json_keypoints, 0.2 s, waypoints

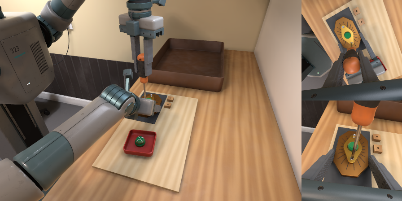R 583 -68 829, 16 76 -63, 98 -20 0, 88. L 581 -77 988, 0 1 -100, 86 -51 0, 33. Base. Camera 674 -621 1256, -10 81 -58, 99 11 -2
{"right": {"points": [564.4, -159.2, 904.7, 530.6, -56.8, 829.5, 636.0, -78.5, 829.4]}, "left": {"points": [580.6, -77.5, 1108.1, 603.2, -90.1, 988.0, 557.9, -63.3, 988.2]}, "base": [0.0, 0.0, 0.000]}

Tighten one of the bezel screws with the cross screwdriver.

{"right": {"points": [564.4, -158.6, 904.2, 535.4, -57.7, 828.4, 630.7, -77.3, 828.3]}, "left": {"points": [579.8, -72.7, 1105.1, 579.0, -82.8, 985.1, 579.4, -62.8, 985.1]}, "base": [-0.4, -0.4, 0.000]}
